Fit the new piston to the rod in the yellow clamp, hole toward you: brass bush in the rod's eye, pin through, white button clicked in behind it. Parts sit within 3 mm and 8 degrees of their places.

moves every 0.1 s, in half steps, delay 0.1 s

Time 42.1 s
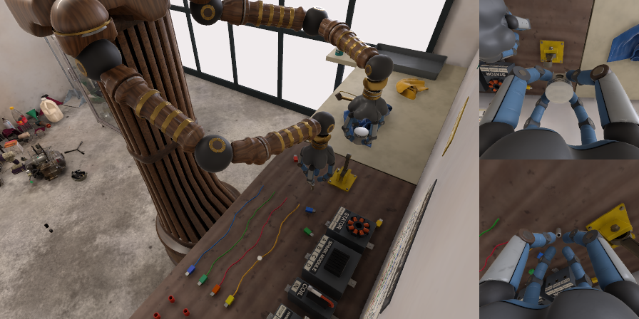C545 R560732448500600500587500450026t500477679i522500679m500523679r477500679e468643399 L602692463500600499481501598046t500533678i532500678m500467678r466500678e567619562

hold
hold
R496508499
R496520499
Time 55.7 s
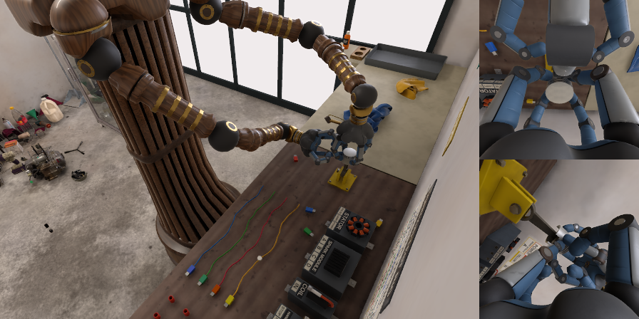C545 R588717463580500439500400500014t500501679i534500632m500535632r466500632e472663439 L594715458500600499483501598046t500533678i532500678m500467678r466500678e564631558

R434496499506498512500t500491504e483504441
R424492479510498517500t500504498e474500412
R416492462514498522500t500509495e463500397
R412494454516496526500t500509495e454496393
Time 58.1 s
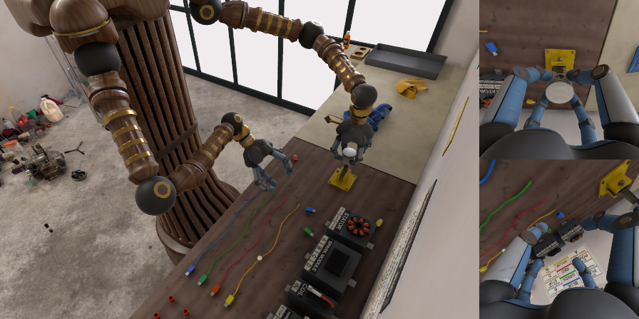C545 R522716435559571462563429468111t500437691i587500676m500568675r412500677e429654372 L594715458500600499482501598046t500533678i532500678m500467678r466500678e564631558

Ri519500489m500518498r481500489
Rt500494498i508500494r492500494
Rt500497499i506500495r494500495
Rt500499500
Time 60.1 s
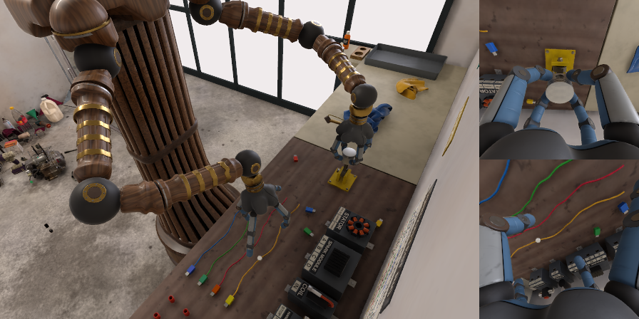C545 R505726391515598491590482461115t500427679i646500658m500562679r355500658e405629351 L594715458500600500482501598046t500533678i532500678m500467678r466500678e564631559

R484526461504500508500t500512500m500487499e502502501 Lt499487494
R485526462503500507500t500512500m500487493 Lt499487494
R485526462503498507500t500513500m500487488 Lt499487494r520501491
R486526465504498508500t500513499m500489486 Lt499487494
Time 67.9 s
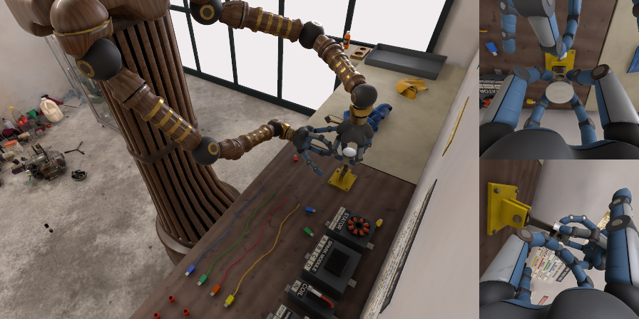C545 R581717469580500440480406473010t500487664i627500673m500516664r384500677e453682443 L594715458500600499483501598046t500533678i532500678m500467678r466500678e564631558

R511498488500500497500 Lt499487494
R521498481496500495500 Lt499487494
R528498475495500494500 Lt499487494
R525498476 Lt499487494
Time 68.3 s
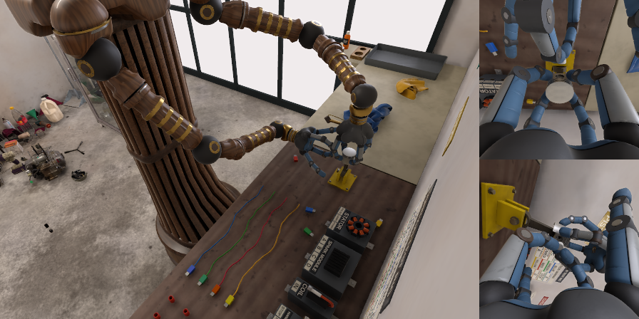C545 R584717466580498440478406474010t500487664i627500673m500516664r384500677e454681444 L594715458500600499483501598046t500533678i532500678m500467678r466500678e564631558

R515498486500500497500 Lt499487494
R506496492 Lt499487494
R502496497 Lt499487494
Lt499487494
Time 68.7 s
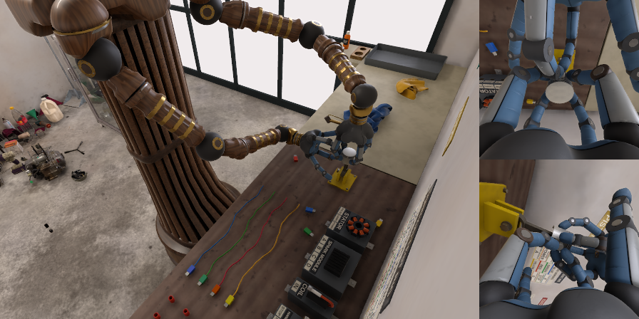C545 R588717463579495440475406476010t500487664i627500673m500516664r384500677e457679446 L594715458500600499483501598046t500533678i532500678m500467678r466500678e564631558

Lt499487494
R497496498 Lt499487494
Lt499487494
R498498496 Lt499487494
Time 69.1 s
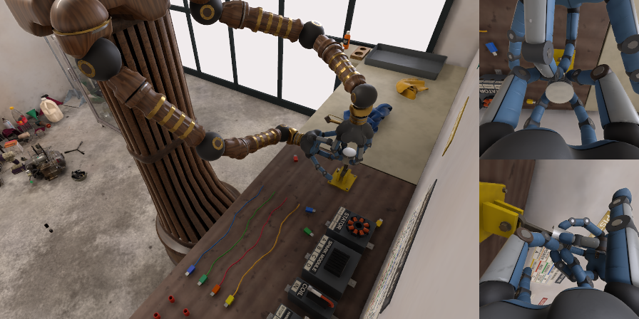C545 R588717463579495440475406475010t500487664i627500673m500516664r384500677e457679445 L594715458500600499483501598046t500533678i532500678m500467678r466500678e564631558

R498500496 Lt499487494
Lt499487494r521501490
R497498500 Lt499487494
Lt499487494r520501491
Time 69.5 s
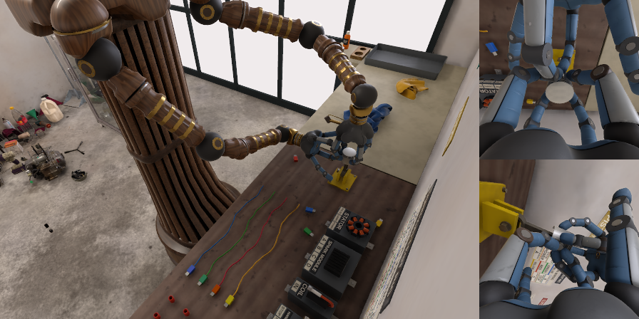C545 R589717462580495440475406476010t500487664i627500673m500516664r384500677e457679445 L594715458500600499482501598046t500533678i532500678m500467678r466500678e564631558

R499498502 Lt499487494
R499496502 Lt499487494
R498494499 Lt499487494m499517493
Lt499487494i486499494
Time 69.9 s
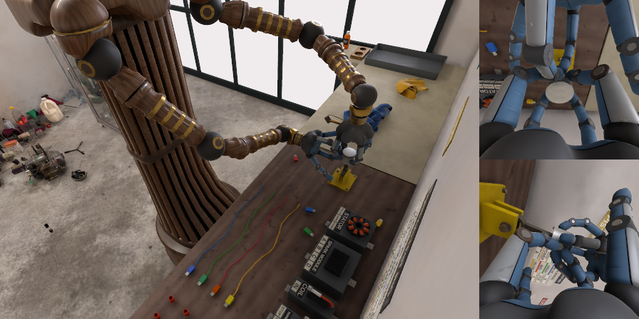C545 R589717463579495439475406476010t500487663i627500673m499516664r384500677e458678446 L594715458500600499483501598046t500533678i532501678m500467678r466500678e564631558

R498498496t500504496m502493495 Lt499487494
Lt499487494m499517492
R500498497 Lt499487494i486500494
R500498497 Lt499487494
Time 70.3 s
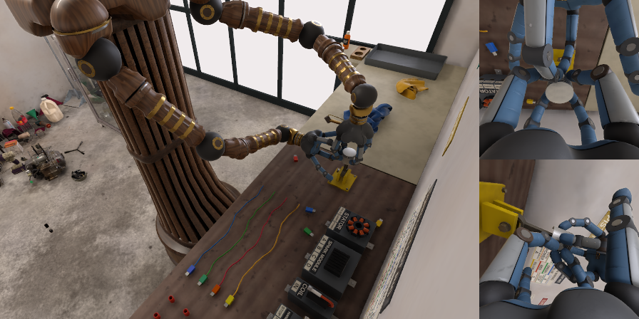C545 R589717462580495440475406475010t500487663i627500673m500516664r384500677e457679446 L594715458500600499482501598046t500533678i532500678m500467678r466500678e564631558

R501498496 Lt499487494
Lt499487494
Lt499487494
Lt499487494
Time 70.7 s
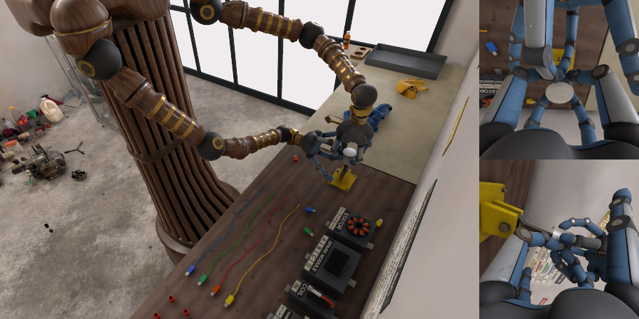C545 R589717462580495440475406476010t500486663i627500673m501516663r384500677e458678446 L594715458500600499482501598046t500533678i532500678m500467678r466500678e564631558

Lt499487494
Lt499487494
Rt500502499i501500499m500496498 Lt499487494
Rt500500501i501500500m500499500 Lt499487494
Rt500499500i501500500m500501500 Lt499487494
Rt500498499m500502500 Lt499487494
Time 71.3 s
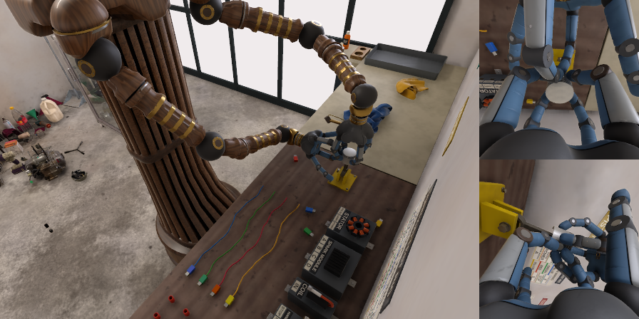C545 R589717462580495440475406476010t500486663i626500673m501516663r384500677e458678446 L594715458500600499482501598046t500533678i532500678m500467678r466500678e564631558

Rt500497499m500504500 Lt499487494
Rt500497500m500505501 Lt499487494
Rt500495500i509500494m500507501r487500494 Lt499487494
Ri512500492m499507502r481500489 Lt499487494
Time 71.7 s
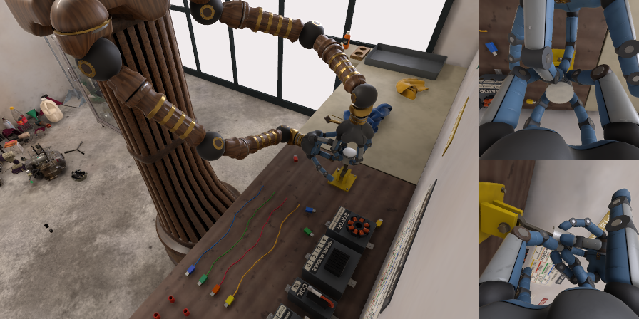C545 R589717462579495440475406476016t500483663i626500673m501518662r384500677e458678446 L594715458500600499482501598046t500533678i532500678m500467678r466500678e564631558

Ri515500488r482500489 Lt499487494
Ri510500492r486500490 Lt499487494
Ri509500493m499504502r488500491 Lt499487494
Ri509500492r491500493 Lt499487494r521501490
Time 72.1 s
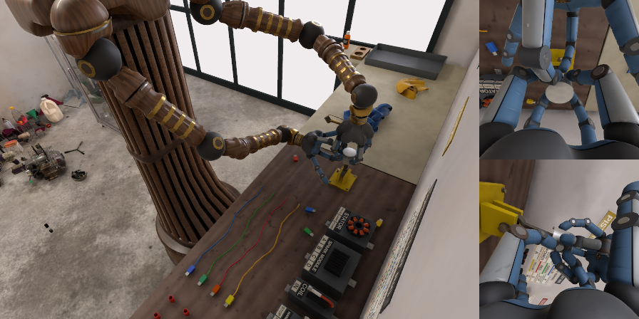C545 R589717462580495440475406476023t500479662i638500665m500522662r362500664e458678446 L594715458500600499482501598046t500533678i532500678m500467678r466500678e564631558

Ri505500496r494500495 Lt499487494
R496496499i504500497m499502503 Lt499487494
R489496505499500502500e507496500 Lt499487494r520501490
R482498512498500503500 Lt499487494
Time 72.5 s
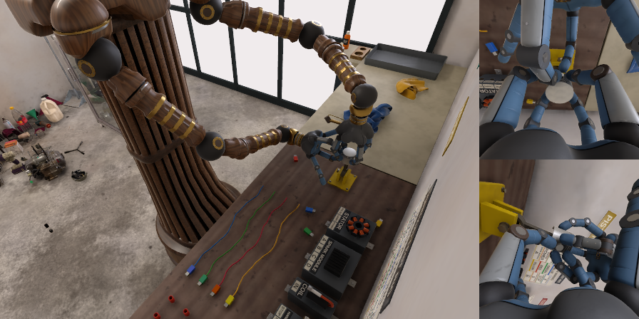C545 R589717462579495440475406476024t500479662i646500658m500523663r355500659e458678446 L594715458500600499482501598046t500533678i532500678m500467678r466500678e564631558

R477498515491500509500i501500499m500498500r498500498 Lt499487494
R475500514484502516500m501497498 Lt499487494
R478498514480502520500 Lt499487494
R479498515476500522500i502500498 Lt499487494
